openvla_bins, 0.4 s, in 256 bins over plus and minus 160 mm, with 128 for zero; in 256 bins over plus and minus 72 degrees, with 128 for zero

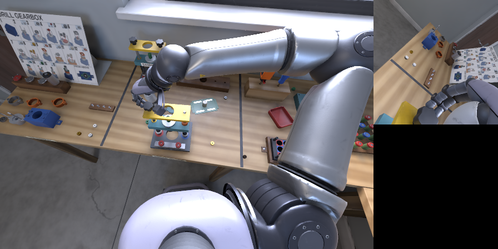R -122 -62 462, 0 45 89, -94 -32 16, 28, tips 12 18 105, 20 59 106, 5 58 105, -8 34 55. Base. Head -6 63. Camera 615, 0 -45 -89

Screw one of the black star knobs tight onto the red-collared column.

129 128 127 128 138 146 41 128 134 126 128 123 127 128 123 127 128 128 125 128 128 128 128 128
